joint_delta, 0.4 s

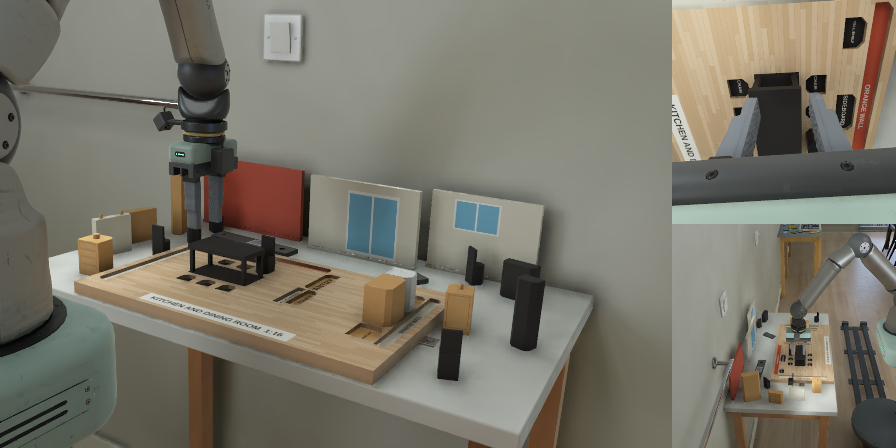R joints -14 38 6 101 -6 40 -68, 539 168 100, 0 0 -100, 100 3 0, 42. Torso joints 528. Base. Camera -236 -490 360, 85 46 -25, 49 -87 5

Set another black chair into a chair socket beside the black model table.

R416566514372486565553479 B500500500
